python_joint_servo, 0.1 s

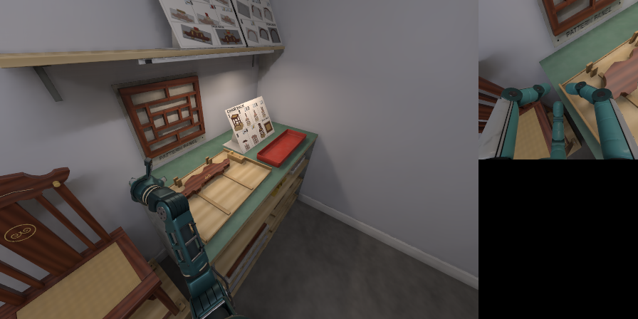R joints -100 34 107 31 -56 127, -76 615 164, -15 82 -55, 73 -29 -63, 30, tips 0 -23 152, 20 12 152, -21 12 152. Torso joints 497. Base. Head 67 36. Camera 64 81 607, 32 74 -59, 92 -39 0
arm.servo_j([-1.742, 0.587, 1.869, 0.549, -0.982, 2.219])
arm.gripper.move(0.030)
arm.move_thumb(0.000, -0.023, 0.152)
arm.move_index(0.020, 0.012, 0.152)
arm.move_middle(-0.021, 0.012, 0.152)
torso.move(0.497)
base.move(0.000, 0.000, 0.000)
head.move(1.168, 0.628)

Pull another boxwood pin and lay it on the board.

arm.servo_j([-1.836, 0.580, 1.803, 0.624, -0.826, 2.027])
arm.move_thumb(0.000, -0.023, 0.153)
arm.move_index(0.020, 0.011, 0.152)
arm.move_middle(-0.020, 0.012, 0.152)
base.move(0.000, 0.000, 0.001)
head.move(1.166, 0.628)
